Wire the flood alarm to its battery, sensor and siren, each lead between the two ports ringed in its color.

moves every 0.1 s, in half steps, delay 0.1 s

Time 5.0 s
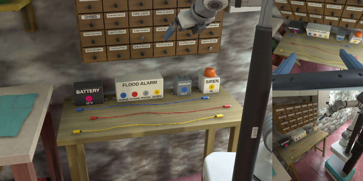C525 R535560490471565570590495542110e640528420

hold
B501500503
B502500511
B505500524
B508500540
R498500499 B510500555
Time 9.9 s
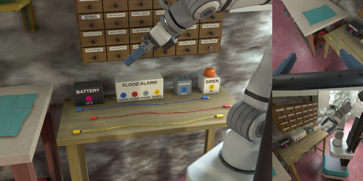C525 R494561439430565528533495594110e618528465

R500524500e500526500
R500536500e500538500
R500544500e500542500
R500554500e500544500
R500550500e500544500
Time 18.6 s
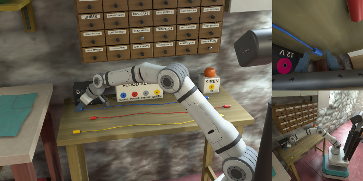C525 R419669554439576524463500407041e529599489

hold
R500500500
hold
hold
R500500500500500500460
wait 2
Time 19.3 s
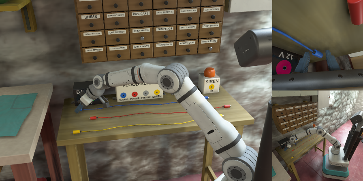C525 R419669554439576524463500407031e529600489

hold
hold
hold
hold
hold
R503492497500502500500
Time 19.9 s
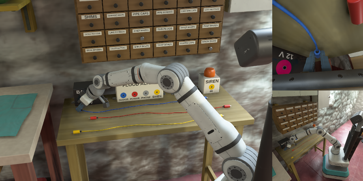C525 R419669554439576524463500407013e529600489

R507478489500506500500
R519462482500514500500
R534452479500524500500
R549454483500534500500
R563460487500536498500
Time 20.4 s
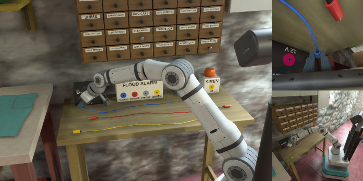C525 R426660550444575534449500414013e535592483

R570470492499538498500
R577476498498538500500
R578484503500538500500
R579488505500538500500
R578492509500538500500
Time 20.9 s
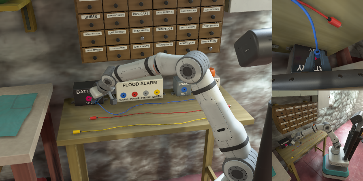C525 R447655550460576551421500438013e546583475

R582496512498538500500
R581500516498538500500
R580504518500538500500
R577510523500538500500
R575514529500538500500
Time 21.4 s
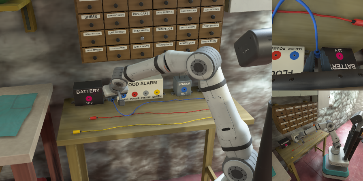C525 R468655555479576562405500467013e553578471

R564520532500536498500
R549524535500532498500
R531522532500526500500
R516518527500516500500
R505508514500508500500
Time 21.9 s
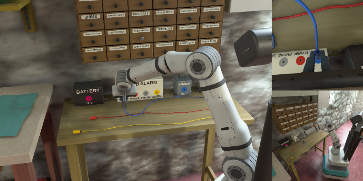C525 R477660562493576565401500489013e552580475

hold
R500500500
hold
hold
R498498510500496500500
R498498518500490500500
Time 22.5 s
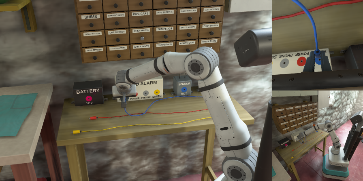C525 R477661563493576565401500489013e551580475

R497500522500490500500
R497498520500492500500
R496500517
R498500516
R497500514
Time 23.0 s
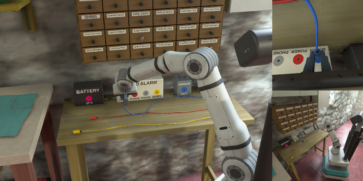C525 R476661569490576564401500484013e551581478

R497498514
R499500514
R498500516
R497500520
R496500524
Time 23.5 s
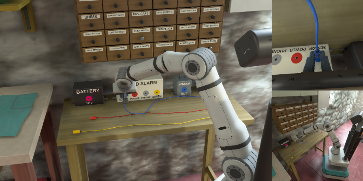C525 R476661571490577563401500484013e549582480

R497500522
hold
hold
R500500510
R500500502
R500500500
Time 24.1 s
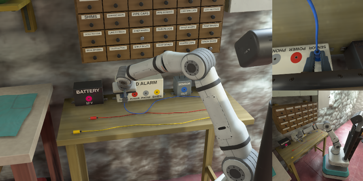C525 R476661571490577563401500484013e549583480

R500500498
hold
hold
R500500498500500500528
hold
hold
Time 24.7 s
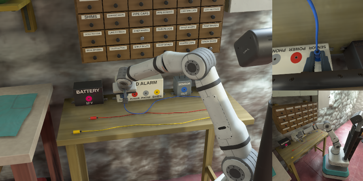C525 R476661571490576564401500484013e550582480

hold
R500498498
hold
hold
hold
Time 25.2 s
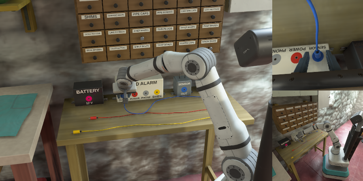C525 R476661571490576564401500484041e550582479

R505492495500502500500
R516478485500504500500
R538464479501512502500
R572458476503524503500
R597464481503534503500
R610472488503538503500
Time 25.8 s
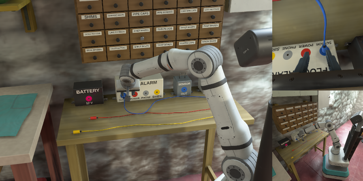C525 R486654567496575566400499496041e558577473

R616480496503540503500
R620486499505542503500
R619490500505542503500
R619494502503540503500
R618496504503540503500
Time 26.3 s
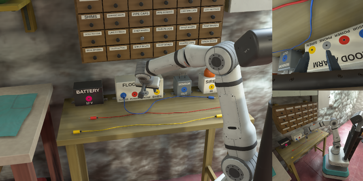C525 R519649566520572566406494534041e570573467

R618498504505540503500
R618502506505540503500
R617504508503540503500
R617506510503540503500
R616508512505540503500
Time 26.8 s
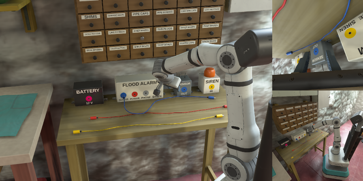C525 R547650567538571560422490561041e577571464

R616510514505540503500
R614514516503540503500
R611520519503540503500
R610524523505540503500
R599530526505536503500
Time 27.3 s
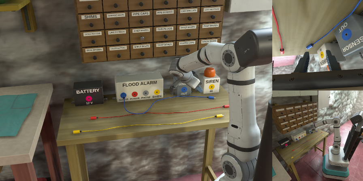C525 R576653571554570546449485584041e580572469

R581536530503534503500
R554536530504526501500
R527530523502518500500
R509516513502510500500
R502508507
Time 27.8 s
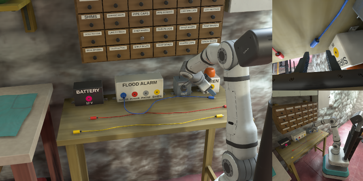C525 R592662578563570533471481594041e579575480

hold
hold
R497504497494498499500
R495512495490498498500
R495522495484500498500
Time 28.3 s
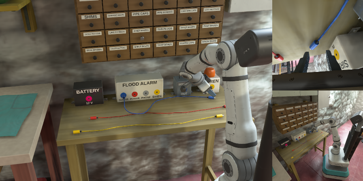C525 R592663577563571531470485594041e578575482

R497526495480500497500
R499522496482498498500
R500514498488498497500
R500508498
R500508500
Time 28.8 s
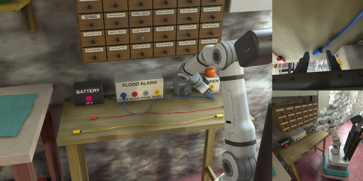C525 R591668577564573523470497595041e577577487

hold
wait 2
R500498500500500500460
hold
R500500500
hold
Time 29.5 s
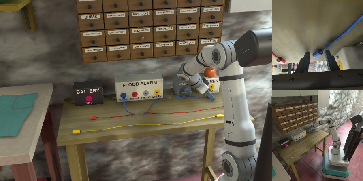C525 R591668577564573523470497595029e576578487

hold
hold
hold
hold
R501494496500498500500
R500482490500494500500
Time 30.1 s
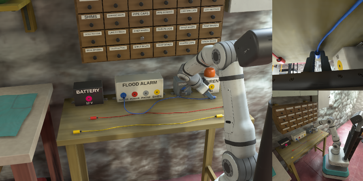C525 R591668576564573523469497595013e577577486

R498470485500484500500
R494466484500472500500
R489468485500464500500
R487468485500460500500
R481472483498460500500
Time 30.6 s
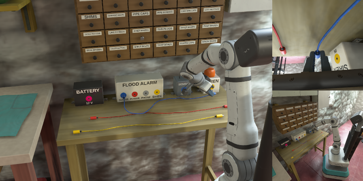C525 R589660572555573541444497582013e581573472

R477472484500460498500
R471476485500460498500
R467480484500460500500
R464484487498460500500
R462488489498460500500
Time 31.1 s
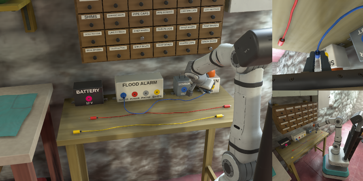C525 R581654568538573557418498557013e585570457

R459492490500460500500
R456494493500460500500
R454500495500460500500
R453504499500460500500
R456508502500460500500
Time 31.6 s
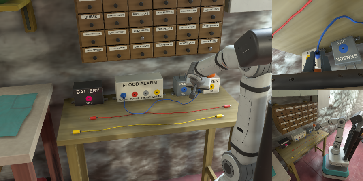C525 R569654567516573567403499524013e588570450

R457510508498460500500
R460514513499460498500
R463520516500460500500
R470522520500462500500
R479520519500466500500
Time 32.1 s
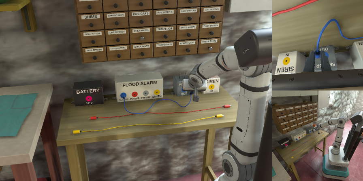C525 R560658570494573568400499493013e587570453

R485514519500472498500
R491508512500480500500
R496504507500490500500
R499502504500496500500
hold
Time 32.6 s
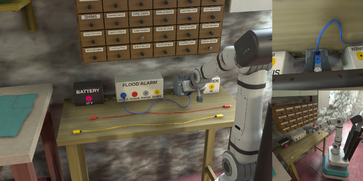C525 R558661573485573567402499478013e586570457

hold
hold
R498500508
R498500516
R497500520
R497500520
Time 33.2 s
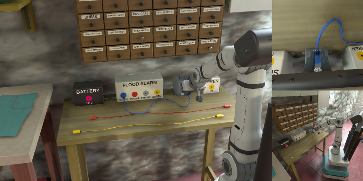C525 R558661576485573566402499478013e586570459

R498498518
R498500516
R499500512
R497500514
R496498516
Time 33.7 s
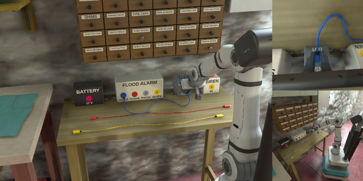C525 R557661579485573566402499478013e585571463

R496498517
R495500521
R494500523
hold
R496500517
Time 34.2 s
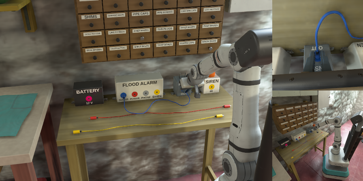C525 R557661582485575565402499479013e584571465

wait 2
R498500508
R498500501
R499500498
R499500496
hold
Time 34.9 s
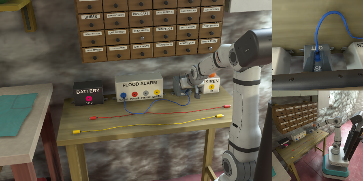C525 R557661582485573567402499478013e584571464

R499500496500500500500
hold
hold
R500500500500500500500
hold
hold
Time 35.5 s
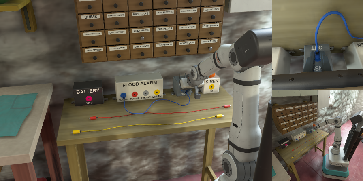C525 R557661582485573567402499479013e584571464

hold
R500500500500500500519
hold
hold
hold
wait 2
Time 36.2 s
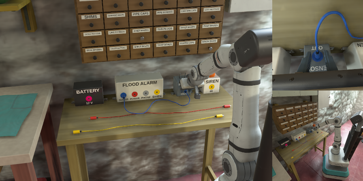C525 R557661582485573567402499479032e584571464

R500498498
R503488488498502500500
R506476475498506500500
R511470466498516501500
R518470459495528503500
R525472457493536502500
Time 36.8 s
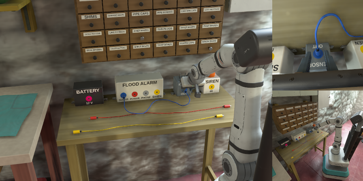C525 R559656576490574567401499486032e586570456

R530472454493538502500
R530478454493540504500
R533484450495540505500
R533490450493540502500
R535492449493538502500
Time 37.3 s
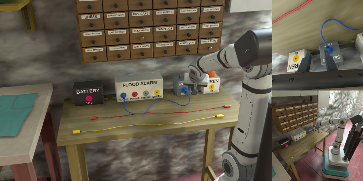C525 R567650564510577563402496521032e590570445

R535496449493538504500
R536498447493540504500
R535502449493540504500
R535504449493538502500
R537508449493538502500
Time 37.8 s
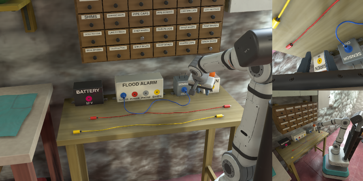C525 R576650551528581551416495553032e592570439

R535512449493538504500
R535516451493540504500
R535518451493540502500
R534526455491538502500
R531532456493538502500
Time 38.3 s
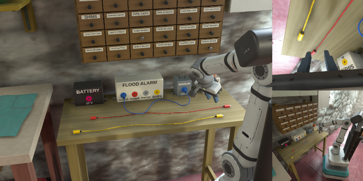C525 R586654536541585532442497581032e593571437

R523536464493536502500
R516536475493532502500
R510530486495522503500
R504522493498514501500
R501510496
